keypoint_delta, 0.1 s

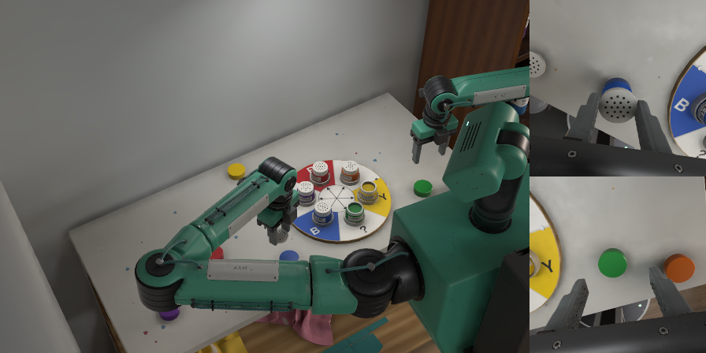R 382 1342 1326, -1 100 0, 93 1 37, 69. L -23 1361 1084, 0 100 0, 61 0 79, 41. Base. Camera 1465, -3 73 68, 100 4 0

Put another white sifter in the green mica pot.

R549512496502500500502499500 L547500528495499493507500509 B500500500
